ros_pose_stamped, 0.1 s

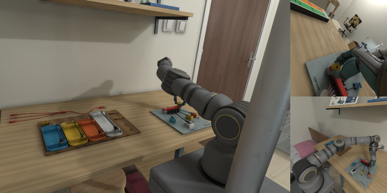R 496 -226 53, 1 0 -100, -91 -42 0, 19, tips 11 23 104, 20 55 105, 4 55 106. Base. Camera -179 476 409, 77 -54 -33, -55 -83 9
pose: {position: {x: 0.4960, y: -0.2257, z: 0.0527}, orientation: {x: -0.842, y: 0.540, z: -0.003, w: 0.001}}
gripper: {position: 0.0193}
thumb: {thumb_x: 0.0114, thumb_y: 0.0229, thumb_z: 0.1040}
index: {index_x: 0.0201, index_y: 0.0548, index_z: 0.1051}
middle: {middle_x: 0.0044, middle_y: 0.0549, middle_z: 0.1055}
base: {forward: 0.0000, left: 0.0000, turn_left: 0.000}

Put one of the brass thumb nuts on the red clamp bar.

pose: {position: {x: 0.4951, y: -0.2256, z: 0.0523}, orientation: {x: -0.847, y: 0.532, z: 0.000, w: -0.003}}
gripper: {position: 0.0040}
thumb: {thumb_x: 0.0134, thumb_y: 0.0290, thumb_z: 0.1030}
index: {index_x: 0.0191, index_y: 0.0518, index_z: 0.1041}
middle: {middle_x: 0.0044, middle_y: 0.0529, middle_z: 0.1045}
base: {forward: -0.0001, left: 0.0000, turn_left: 0.000}
